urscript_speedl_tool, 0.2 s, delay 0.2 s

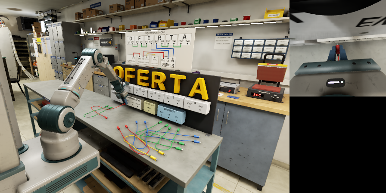R -154 449 1273, 28 90 32, 75 0 -66, 12. Base. Camera 1363, 1 29 96, 100 -2 0

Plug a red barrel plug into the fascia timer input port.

speedl(in_tool([0.012, 0.001, 0.003, 0.00, 0.00, 0.00]), a=5)
rq_move(254)
set_base([-0.002, 0.000, 0.00])
